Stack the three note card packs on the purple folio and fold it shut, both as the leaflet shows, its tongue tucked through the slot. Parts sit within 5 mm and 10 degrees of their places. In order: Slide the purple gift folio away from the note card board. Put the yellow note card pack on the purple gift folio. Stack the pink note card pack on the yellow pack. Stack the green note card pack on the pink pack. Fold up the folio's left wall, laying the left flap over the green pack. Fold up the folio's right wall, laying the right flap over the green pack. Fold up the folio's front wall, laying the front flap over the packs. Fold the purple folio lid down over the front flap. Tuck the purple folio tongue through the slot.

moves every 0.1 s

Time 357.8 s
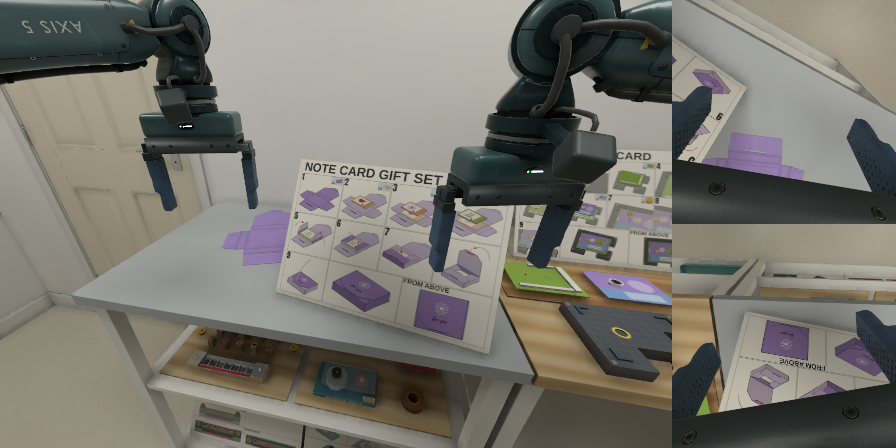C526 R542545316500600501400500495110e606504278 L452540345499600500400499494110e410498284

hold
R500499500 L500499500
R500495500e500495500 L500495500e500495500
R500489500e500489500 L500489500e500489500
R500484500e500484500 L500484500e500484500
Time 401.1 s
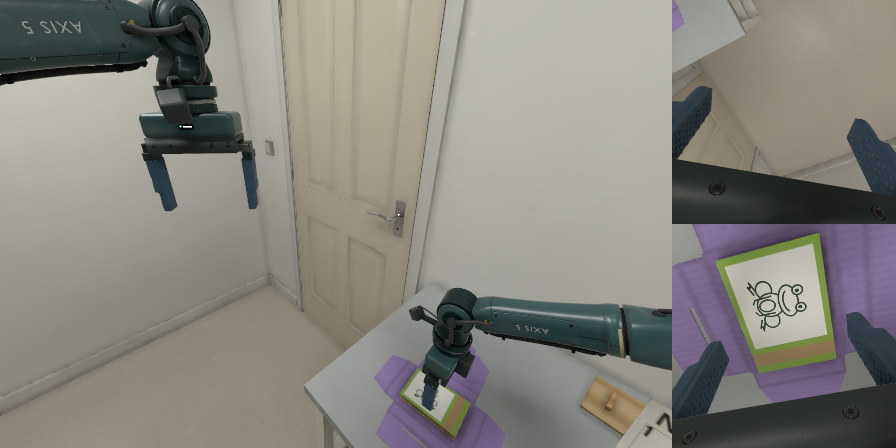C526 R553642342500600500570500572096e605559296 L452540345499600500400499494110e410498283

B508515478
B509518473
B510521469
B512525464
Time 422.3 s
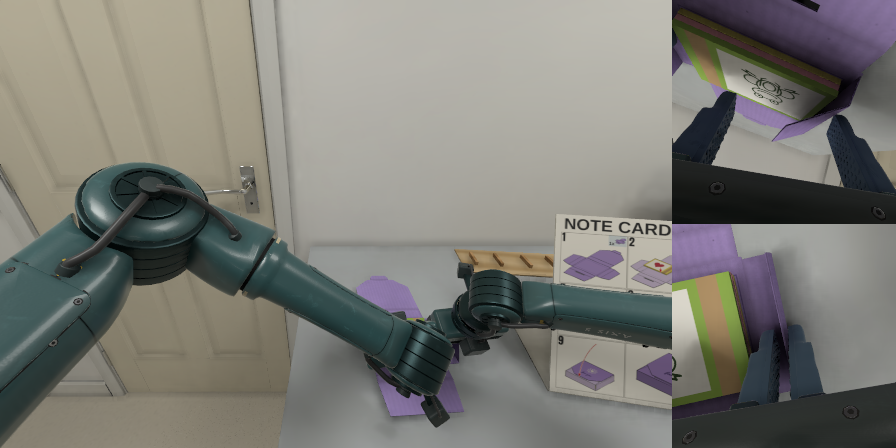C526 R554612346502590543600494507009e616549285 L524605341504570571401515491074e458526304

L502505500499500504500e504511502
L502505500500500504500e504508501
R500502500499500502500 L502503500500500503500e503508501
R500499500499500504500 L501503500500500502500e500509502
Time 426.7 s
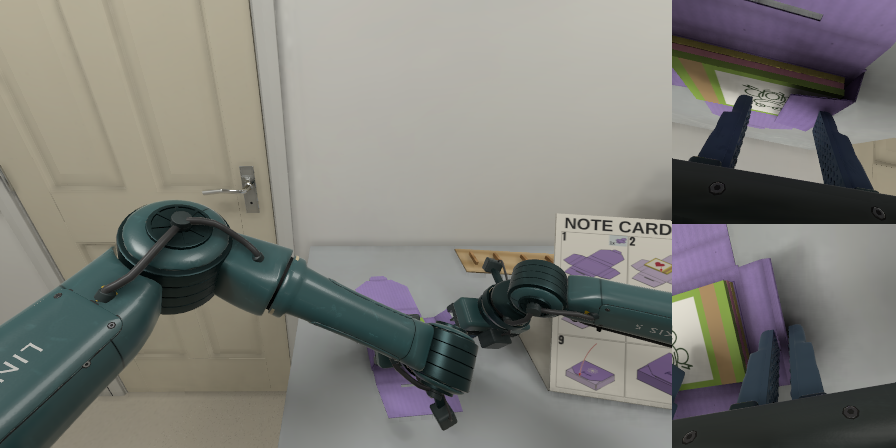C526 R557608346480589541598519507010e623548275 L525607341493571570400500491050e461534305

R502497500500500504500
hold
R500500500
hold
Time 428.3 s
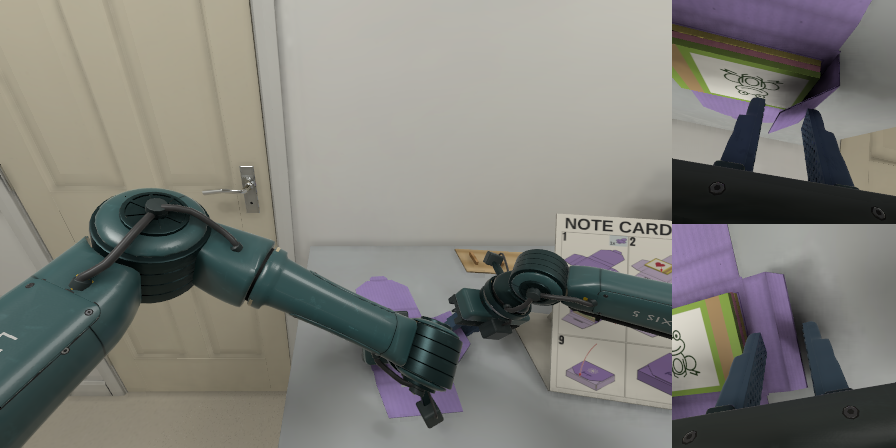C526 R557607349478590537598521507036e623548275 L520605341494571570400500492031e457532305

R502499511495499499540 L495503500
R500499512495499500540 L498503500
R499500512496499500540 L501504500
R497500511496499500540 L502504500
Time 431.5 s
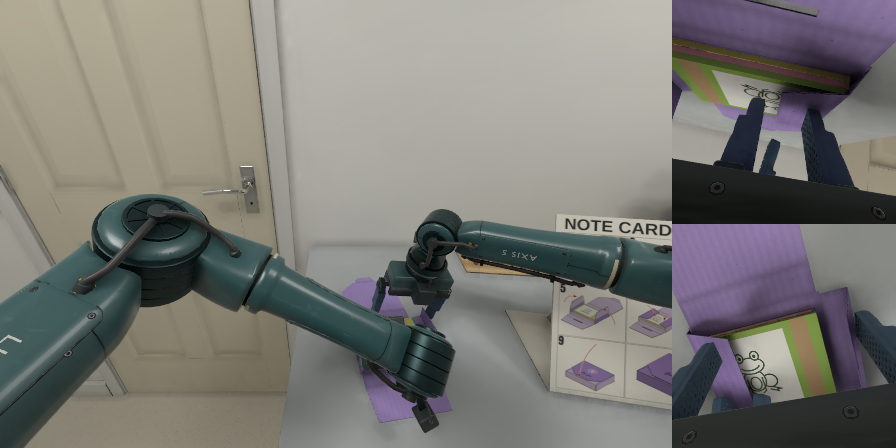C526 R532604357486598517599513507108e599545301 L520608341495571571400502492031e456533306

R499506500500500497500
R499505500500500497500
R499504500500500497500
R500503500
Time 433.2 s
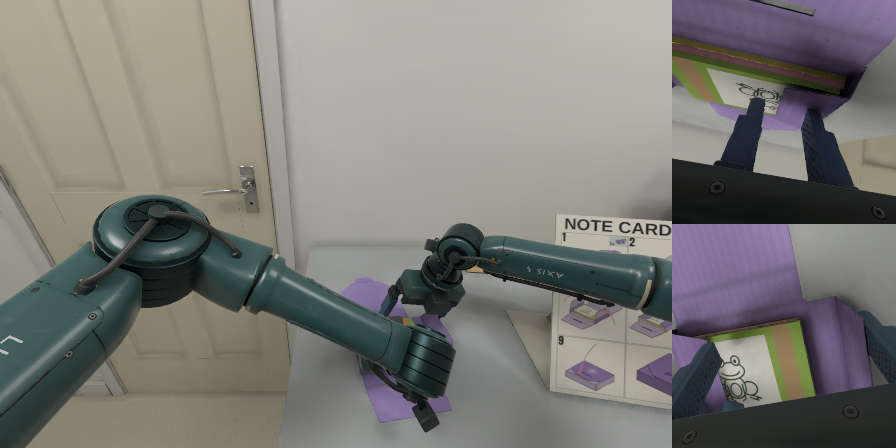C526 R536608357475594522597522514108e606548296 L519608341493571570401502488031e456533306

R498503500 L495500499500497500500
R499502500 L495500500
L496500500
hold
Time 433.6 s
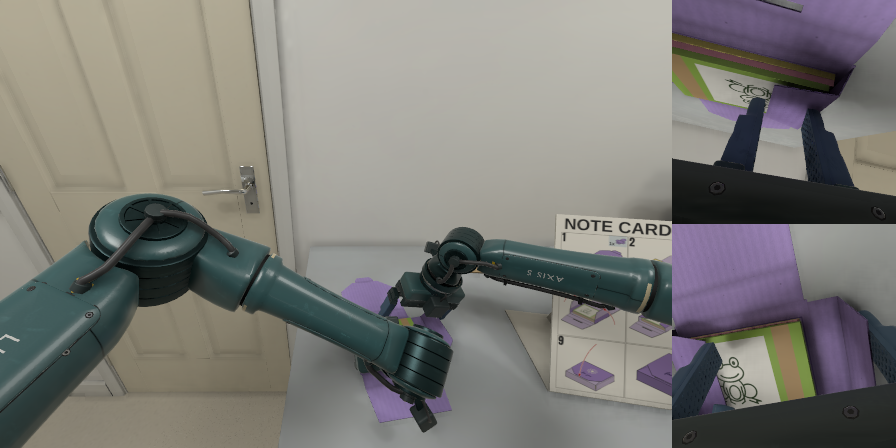C526 R535609357475594523596523514108e606549296 L517607341491571570401502486031e455533306

hold
hold
L499502500499499505500
L497503499498499509500
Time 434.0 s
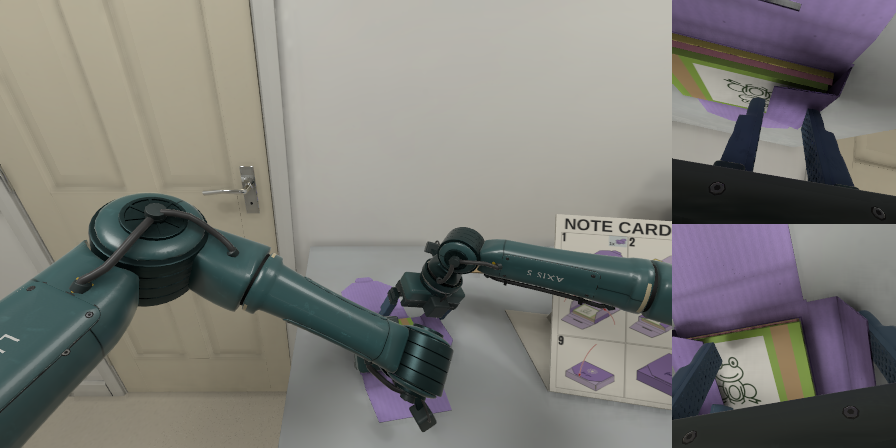C526 R535609357475594523597522513108e606549296 L517608341489571570401499485031e456533306

L496503498498500510500
L496502498499500508500
L497502499499500504500
L499503500
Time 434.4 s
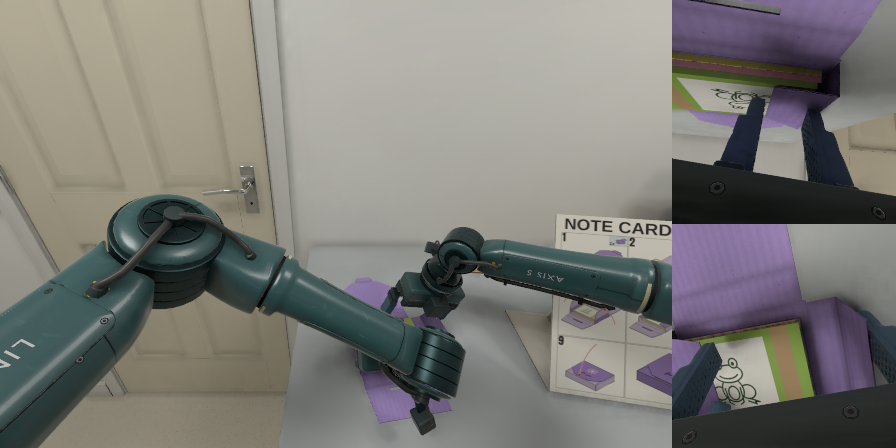C526 R535609357475594523596523513108e606549296 L515608340481570569402488485031e460533305

L498503500
L498502500500500499500
L497502500500500497500
L497502500500500497500
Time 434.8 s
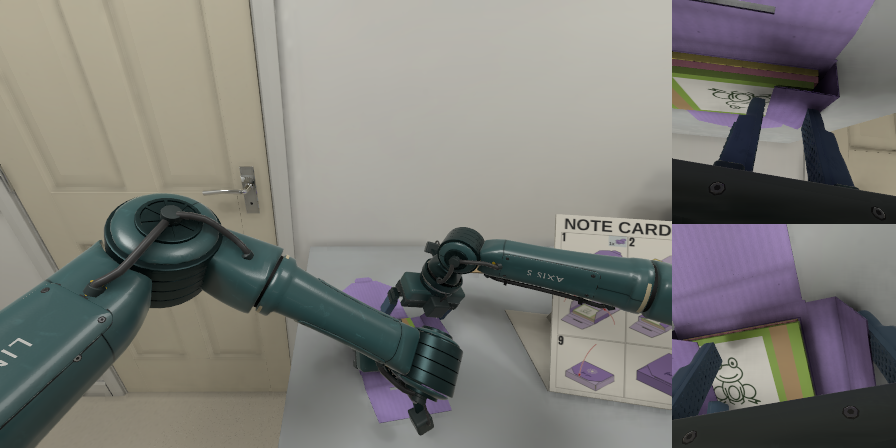C526 R535609357475594523596523513108e606549296 L514608340481570569402488485031e459533305

L498502500500500498500
hold
hold
R497501501 L500502500
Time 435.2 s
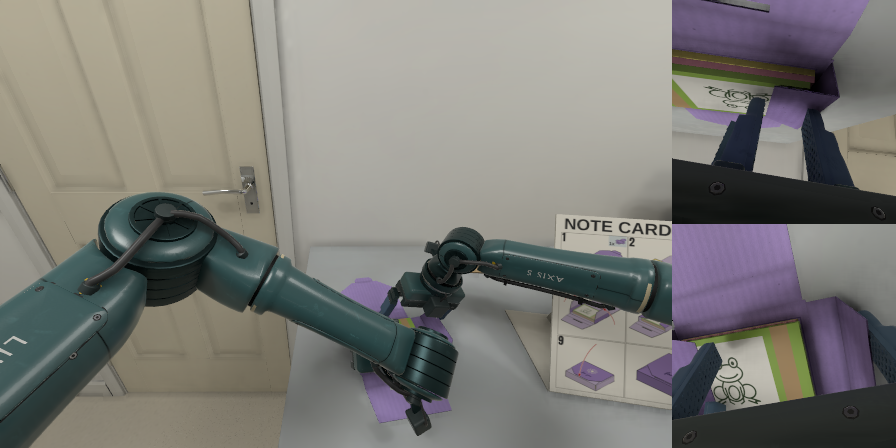C526 R535609357475594523596523513108e606549296 L514608340482570569402490485031e458533305

R495502501499500500500
R494501500
R494500499499499500500
R495499499499499500500
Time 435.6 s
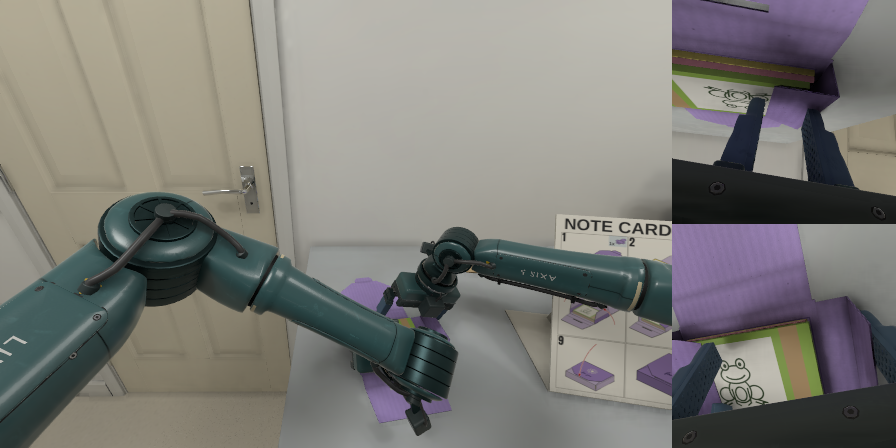C526 R533609357475594521596523514108e605549297 L514608340482570569402490485032e458533305

R497498500499500500500
R496497500499500500500
R495496499499500500500
R493496499
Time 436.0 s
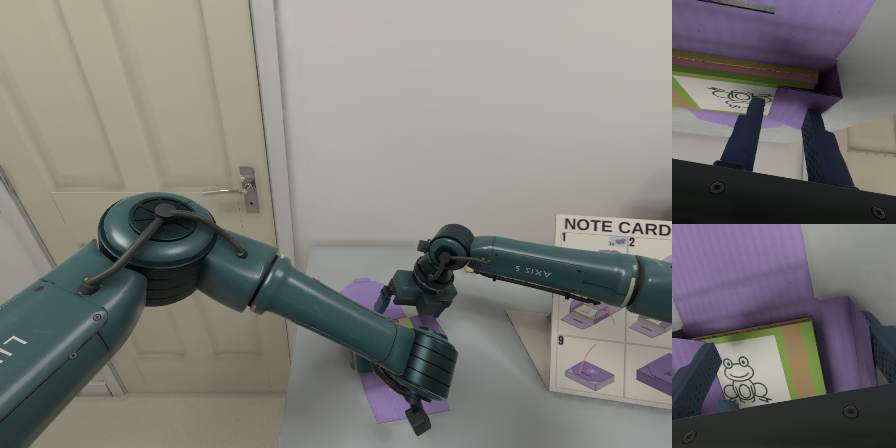C526 R532608357476595520597522514109e603548298 L514608340482570569402490484032e458533305

R493496499498500500500
R495497499
hold
hold
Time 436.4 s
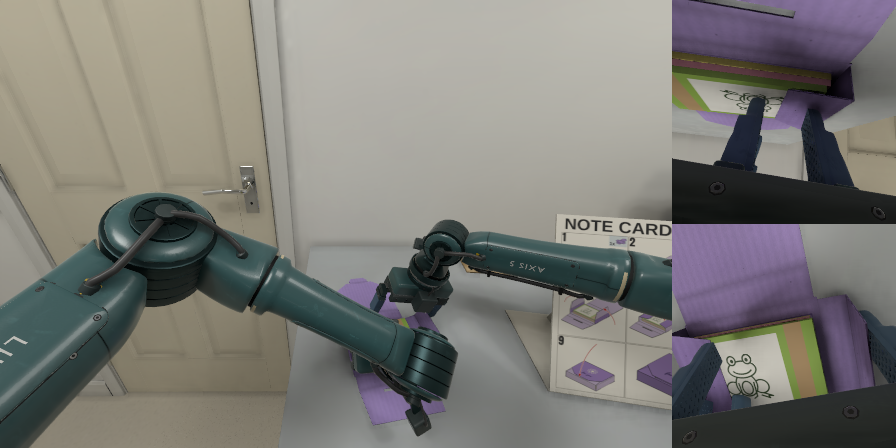C526 R530607356476595518597522513108e602548299 L514608340483570569402491485031e458533305

hold
R501500500501500503500 L504500499500504497517
R502500500503500505500 L507499497500510496500
R502500500502500506500 L506499494498517497500
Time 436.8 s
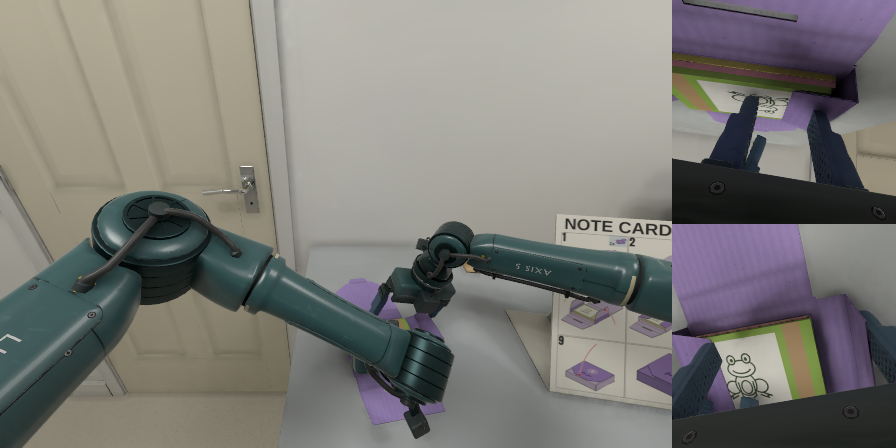C526 R530607356472594520596525514108e604549298 L515608339490571570401494491045e456532306

R502501501500500506500 L502499493496522498500
R501502501499500506500 L500500492495526500500
R500501500499500505500 L500501491494527503500
L501502491495525508500
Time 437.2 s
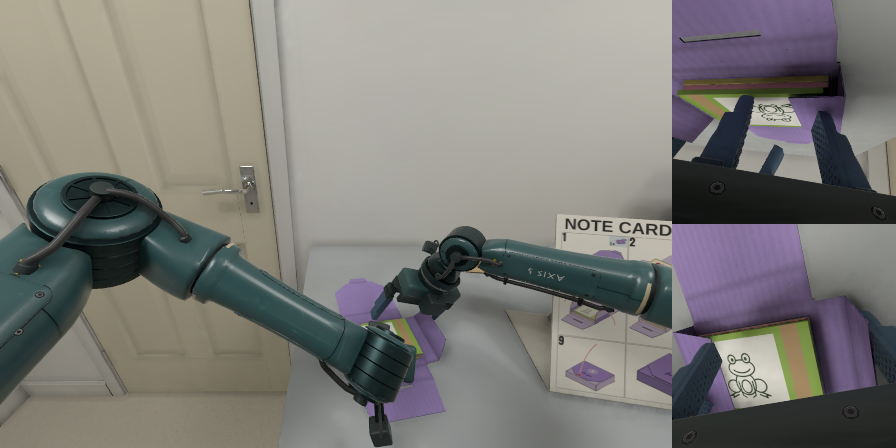C526 R531607356464591520593533514108e607550295 L516608336514576564404494528048e444528306

R499501500 L501503492498522513500
R499501500 L500504494501516516500
L500504496503510517500
L500503498505505515500
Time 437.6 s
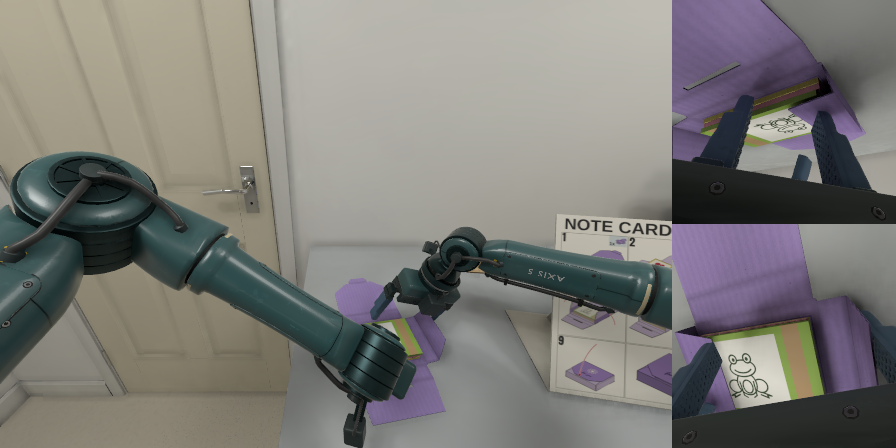C526 R531607356464591520593534514108e606551295 L516610333513579560418474551048e448523305

L500503499506501512500
L500503501
L500504502502500502500
hold
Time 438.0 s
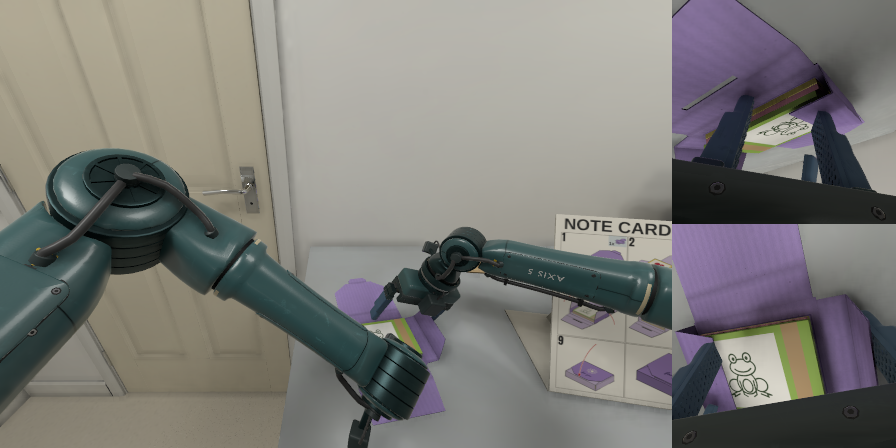C526 R531607357464591520593534514108e606551295 L516611333505576565422462550048e454523304

hold
L499503501
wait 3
R499501500499500500500
R497501500
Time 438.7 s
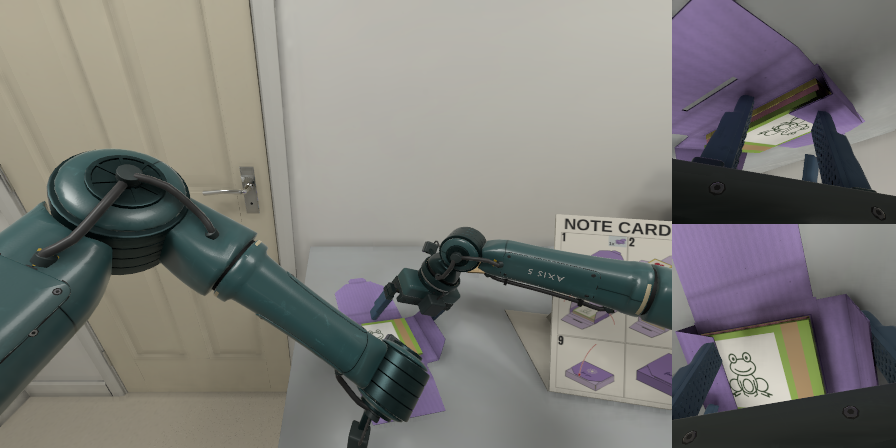C526 R530607356464591519593534514108e606551296 L516611333505576565422462550048e454523304

R497499500
R497497500
R497496500
R496496500499499501500
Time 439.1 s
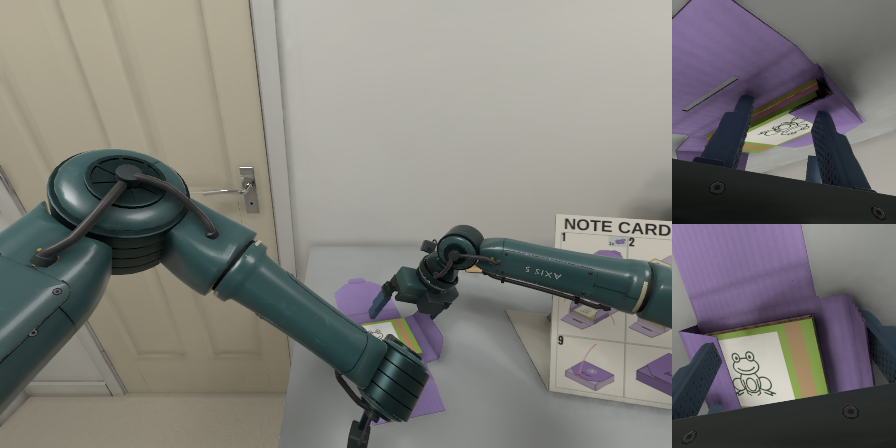C526 R530606357464591519593534514108e606550296 L516611333505576565422462550048e454523304

R495497499499499500500
R495497499499500498500
R494498499499500497500
R493499499499499497500
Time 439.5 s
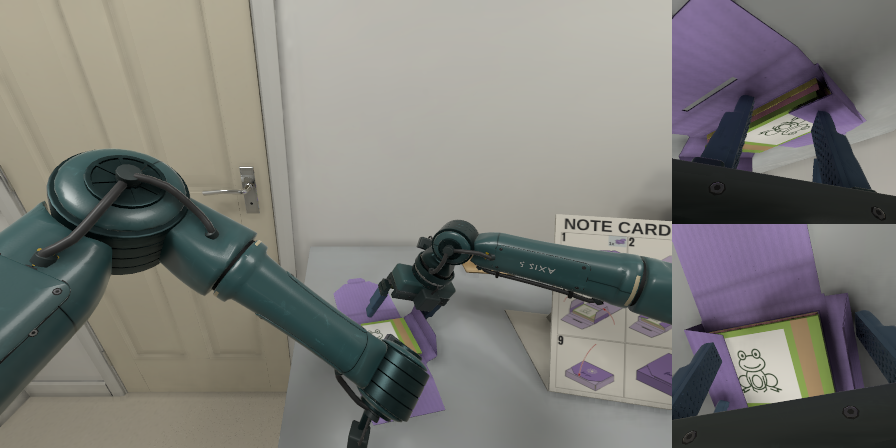C526 R528605356467593518594531514109e604549298 L516611333505576565422462550048e454523304

hold
R497500500500500499500
hold
hold
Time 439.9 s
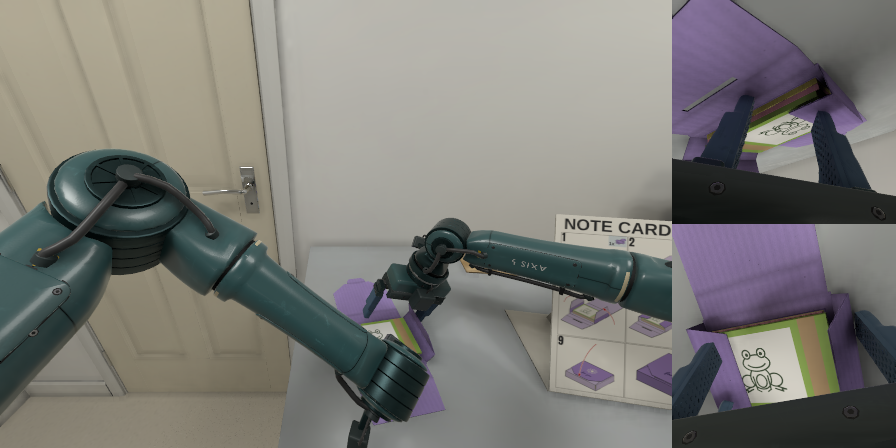C526 R527605356469594518595529514108e602549299 L516611333505576565422462550048e454523304

hold
R498501499500499499500
R496501498500498498500
R495501498499499497500
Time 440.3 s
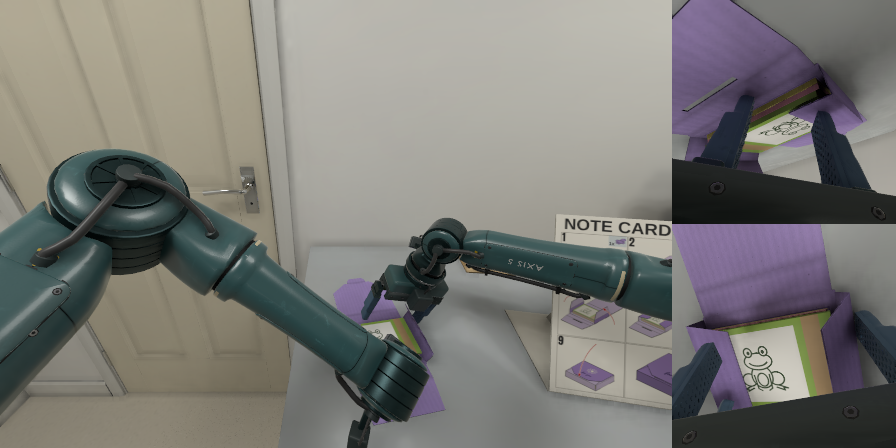C526 R526605355471594517595526516108e602548300 L516611333505576565422462550048e454523304

R494501498499500497500e492495506
R493501499499500497500e492493506
R495501499499499498500e493495505
R497500499e497499502
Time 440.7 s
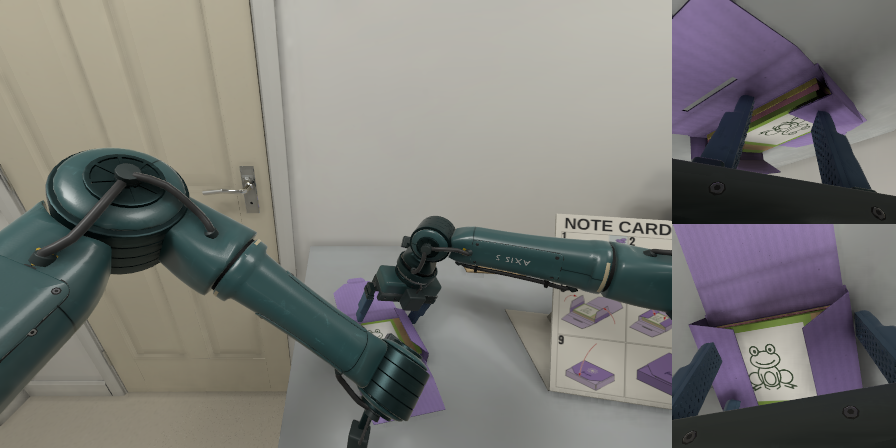C526 R524605355475596515596523516108e598546302 L516610333505576565422462550048e454523304

R499500500500500500500e500501500
hold
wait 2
R500499500
R500497500
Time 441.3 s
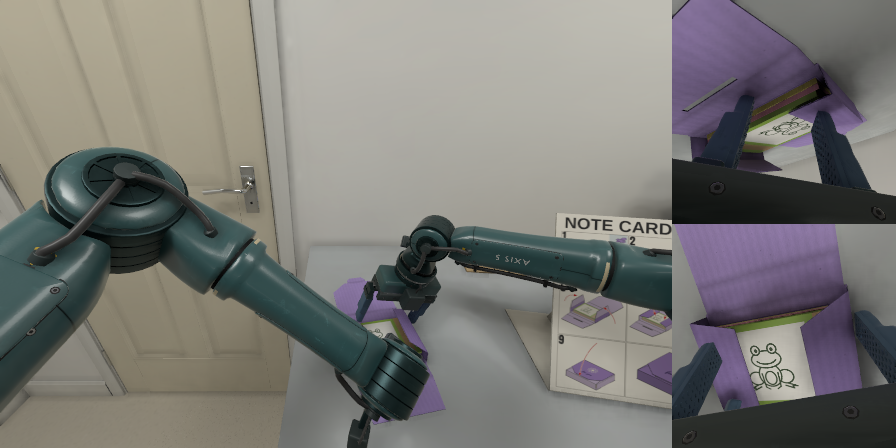C526 R523605355475596516596523516108e598546302 L516610333505576565422462550048e454523304

R499496500500501499500
R498497500500501497500
R497499500500500496500
R497500501500500495500
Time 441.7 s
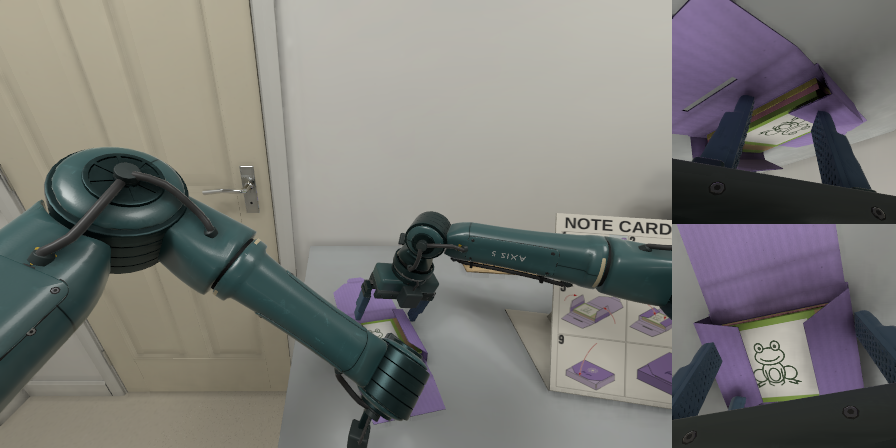C526 R523603354478596516597519515108e597545303 L516610333505576565422462550048e454523304

R497502500500500494500
R497505500500500494500
R498506500500499494500
R499506500501500495500
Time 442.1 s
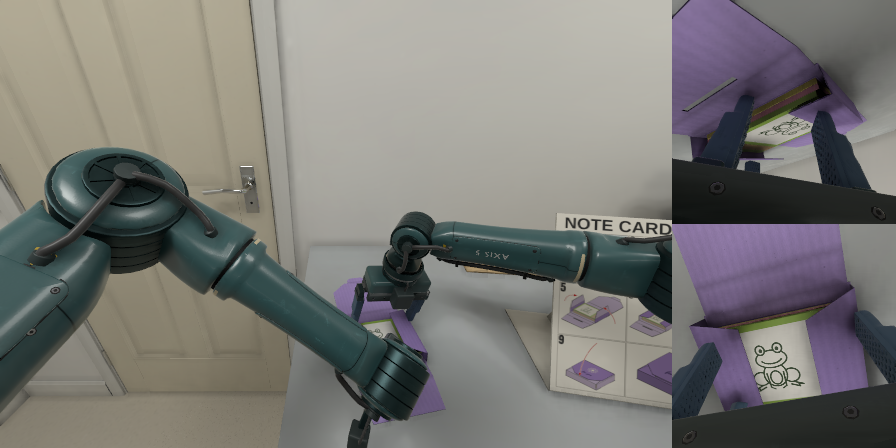C526 R522605354487598516598510516108e592544306 L516610333505576565422462550048e454523304

R499506500501500496500
R500506500500500497500
R500505500500500498500
hold
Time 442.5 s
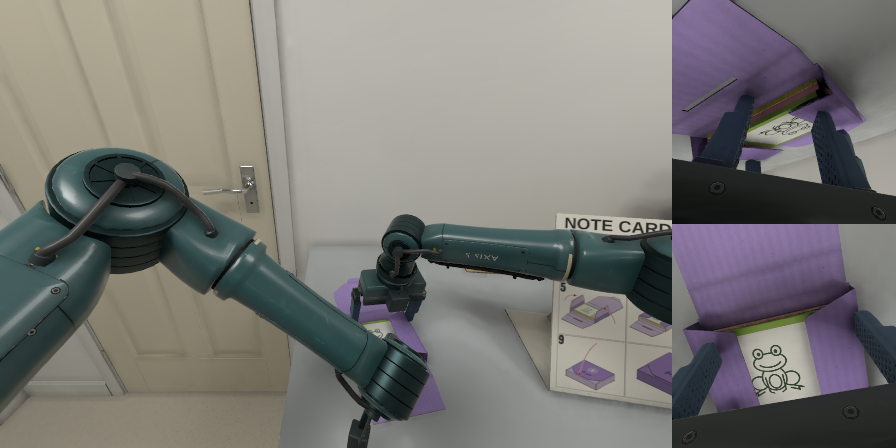C526 R521606354493598517599504516108e590543307 L516610333505575565422462550048e454523304

hold
hold
R500504500499500499500
R500505500499500498500
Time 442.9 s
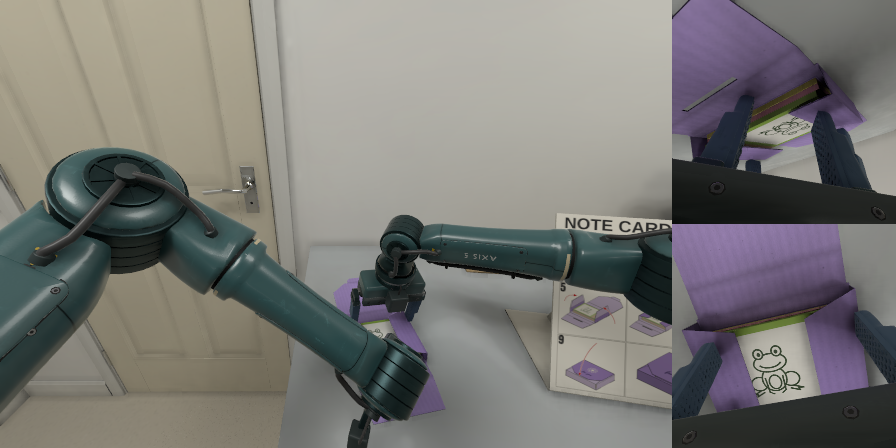C526 R521606354494598517599503516108e589543307 L516610333505575565422462550048e454523304

R501506500500500497500
R501506500500500496500
R500506500 L500500500
R500506500500500500500 L500496499499498500500
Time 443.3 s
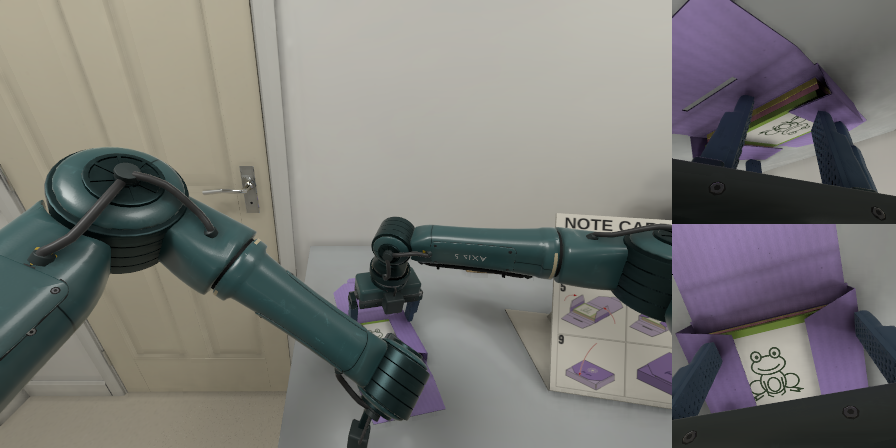C526 R521607354500598517599498516108e587542308 L516610333505576565422462550048e454523304

R501506500500500500500 L499492494497493497500
L498490490495487493500
L497492489492481490500
L497494489490477488500
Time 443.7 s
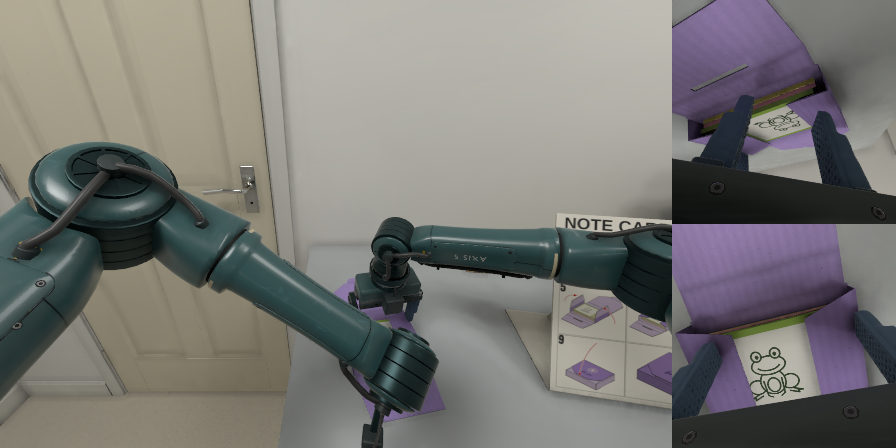C526 R521607354500598518599497516108e587542308 L515606329501580560411473538048e452522304

L498497490490475486500
L498499491490474486500
L498500492490474487500
L498501493490475487500
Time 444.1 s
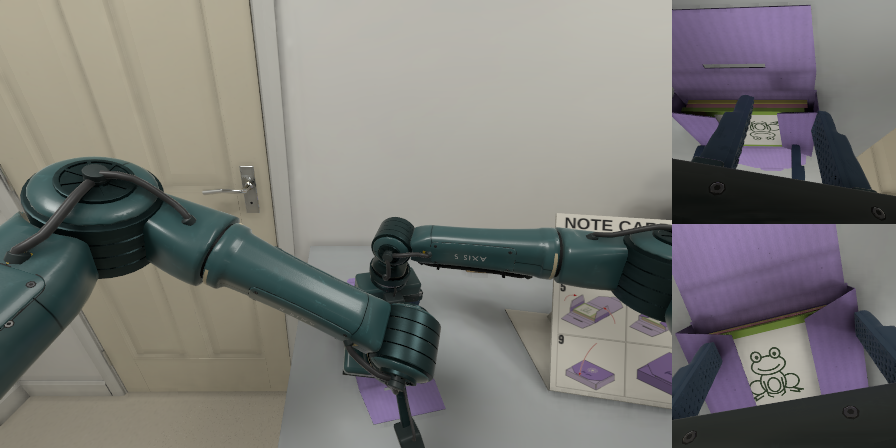C526 R521607354500598518599497516108e587542308 L514605325497588547400495503048e448525306

L499501492490475486500
L499500492489474486500
L499500492489474487500
L499500493490475487500
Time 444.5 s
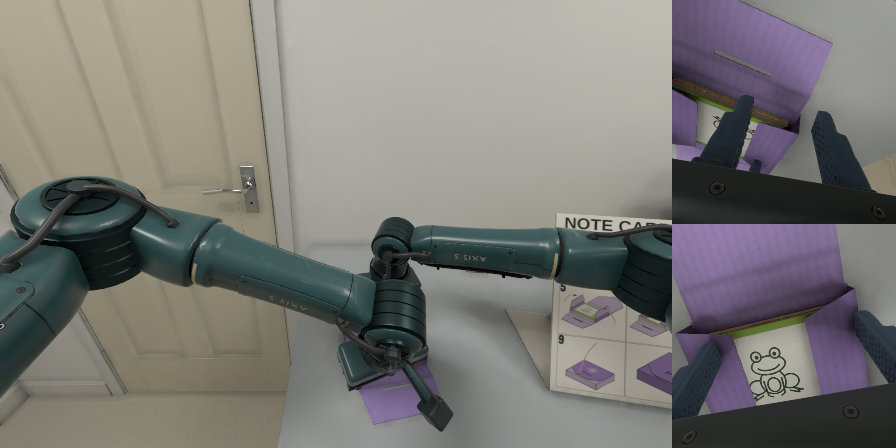C526 R521607354500598518599497516108e587542308 L514605321500595531408512464048e442530307

L500500493490475486500
L500499492490475486500
L500500492490475487500
L501499493490474487500
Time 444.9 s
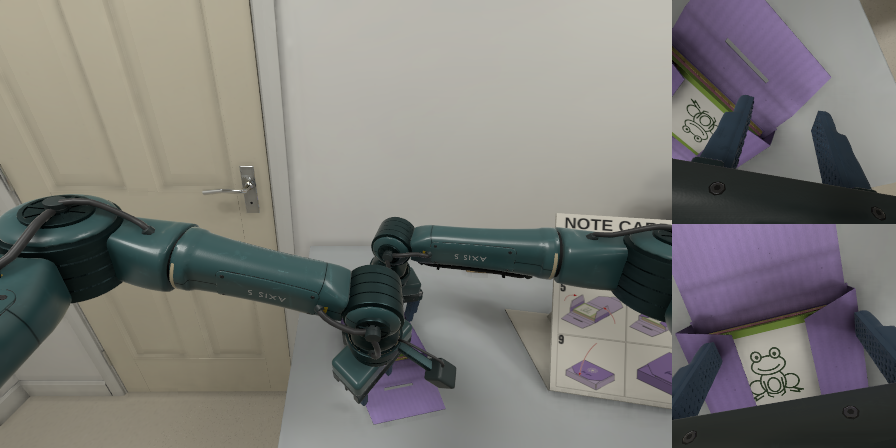C526 R521607354500598518599497516108e587542308 L514605318511598519431521430048e435534307

L501499493490474486500
L501499493490475486500
L501500494489475487500e481509498
L502500495489474487500
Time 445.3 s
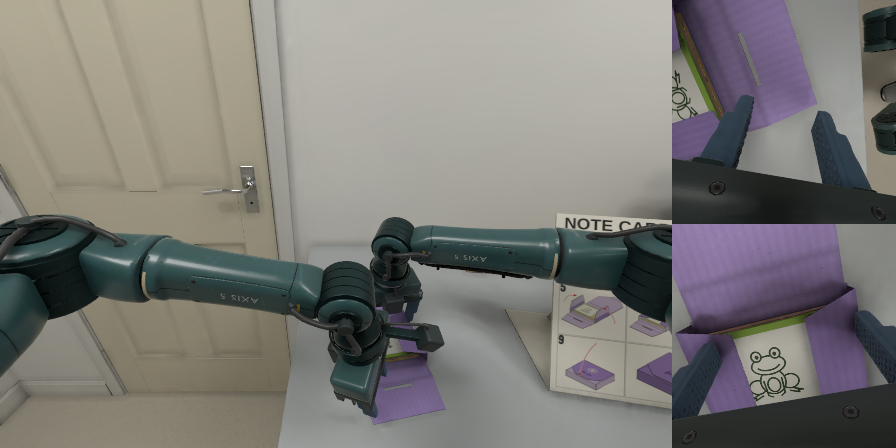C526 R521607354500598518599497516108e587543308 L514605315525596511468518407048e426539307

L503503496490475487500
L504507498491476487500
L505509499492480489500
L505509500494485492500
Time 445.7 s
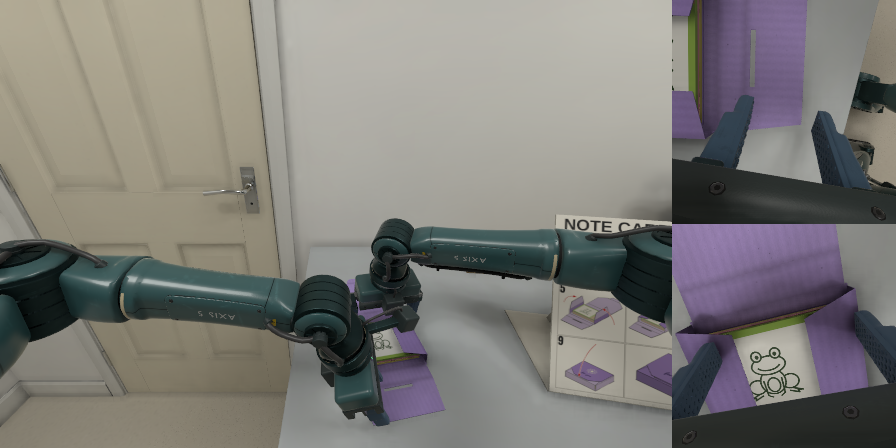C526 R521607354500598518599497516108e587543308 L516607313539592509504508400048e420546306

L503506501497492496500
L501502501499497499500
hold
hold
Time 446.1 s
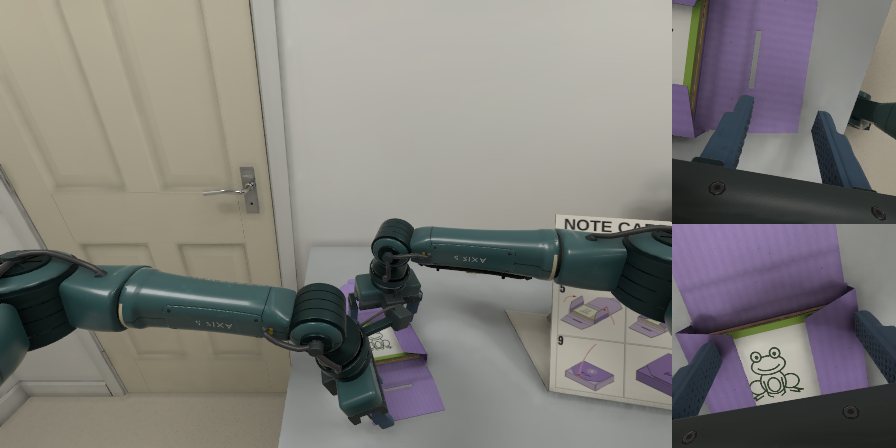C526 R521607354500598518599497516108e587543308 L516609313541591509512504401048e419548306

hold
hold
L500501501
hold
L500501501
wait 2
L500505501500499500500
L501511502500498500500
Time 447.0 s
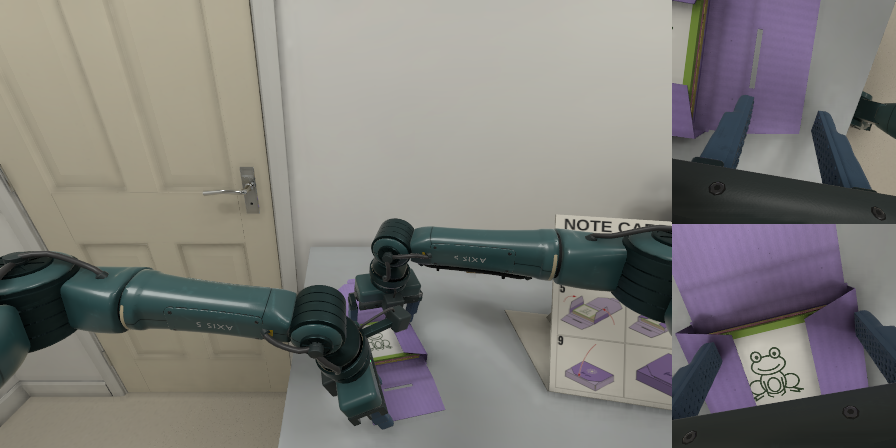C526 R521607354500598518599497516108e587543308 L516610314541591510513504401048e419548306

L501513502500498500500
L501512502500498500500
L500510501
L500509501
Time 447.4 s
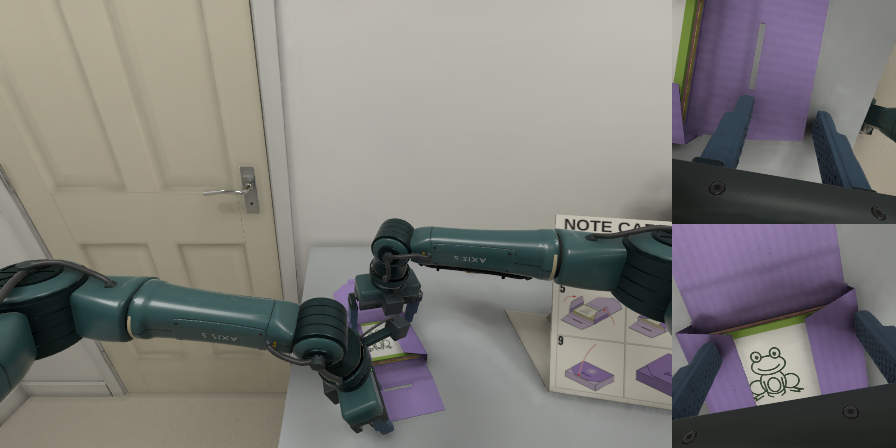C526 R521607354500598518599497516108e587543308 L517614314541590511516504401048e420551306

hold
hold
R501507500 L500504501
R501508500 L500501502
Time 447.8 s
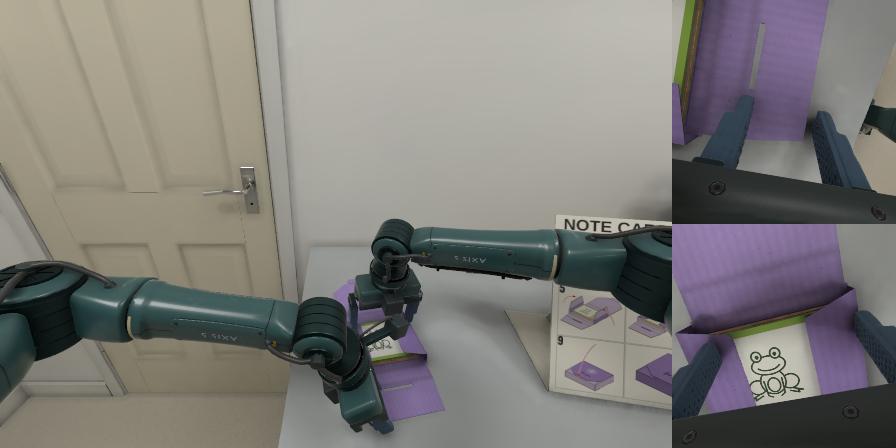C526 R521608355500598518599497516108e587543309 L517614314541590510515504401048e420551306

hold
hold
R501508500 L500501504
L499501507
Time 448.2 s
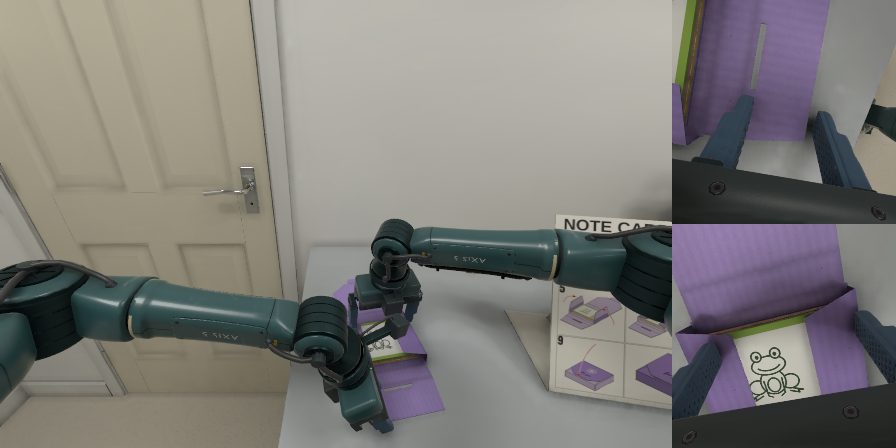C526 R521608355500598518599497516108e587543309 L517614315541591510515504401049e420551306

L499501508
L499501506
L499501506
hold
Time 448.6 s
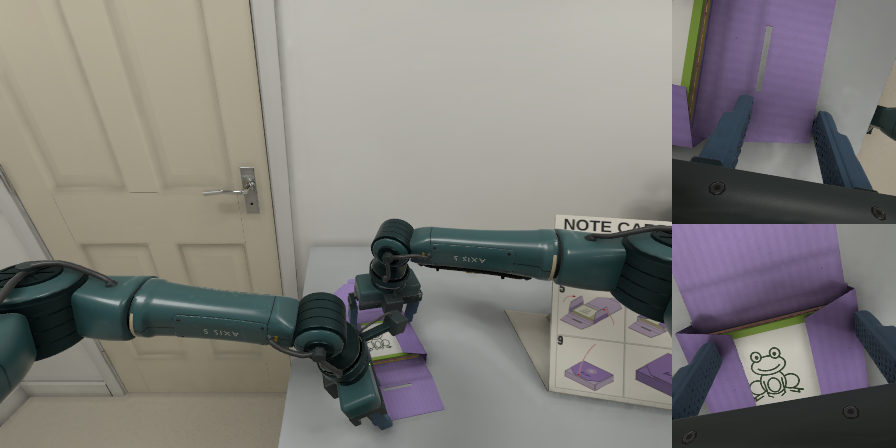C526 R521607355500598518599497515108e587543309 L517614316541591510515503401049e420551306

hold
L499500504
L499499504
L500498503
L500498503
hold
